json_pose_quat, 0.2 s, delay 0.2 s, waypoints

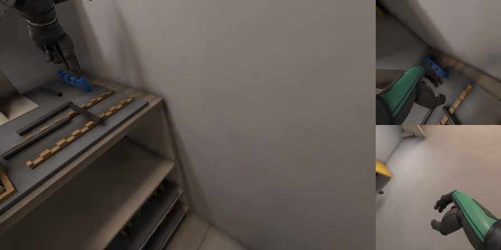R 359 -101 574, 56 31 -77, 67 37 64, 27, tips 15 26 124, 24 68 125, 6 68 125, -10 40 67, -21 39 59. L 540 517 105, -11 0 -99, -54 -84 6, 27, tips 15 -25 124, 24 -68 126, 7 -68 125, -10 -40 66, -22 -39 60. Base. Head 22 23. Camera 236 35 265, 67 35 -65, 36 -93 -13
{"right": {"position": [0.359, -0.101, 0.574], "rotation": [0.174, 0.478, 0.810, 0.293], "gripper": 0.027, "thumb": [0.015, 0.026, 0.124], "index": [0.024, 0.068, 0.125], "middle": [0.006, 0.068, 0.125], "ring": [-0.010, 0.040, 0.067], "little": [-0.021, 0.039, 0.059]}, "left": {"position": [0.540, 0.517, 0.105], "rotation": [0.015, 0.958, -0.283, -0.051], "gripper": 0.027, "thumb": [0.015, -0.025, 0.124], "index": [0.024, -0.068, 0.126], "middle": [0.007, -0.068, 0.125], "ring": [-0.010, -0.040, 0.066], "little": [-0.022, -0.039, 0.060]}, "base": [0.000, 0.000, 0.000], "head": [0.389, 0.398]}

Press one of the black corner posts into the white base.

{"right": {"position": [0.359, -0.100, 0.574], "rotation": [0.171, 0.482, 0.809, 0.290], "gripper": 0.026, "index": [0.024, 0.067, 0.125], "ring": [-0.010, 0.040, 0.066]}, "left": {"position": [0.535, 0.626, 0.092], "rotation": [0.051, 0.986, -0.155, -0.027], "middle": [0.007, -0.068, 0.126], "little": [-0.021, -0.039, 0.060]}, "base": [0.000, 0.000, 0.001]}
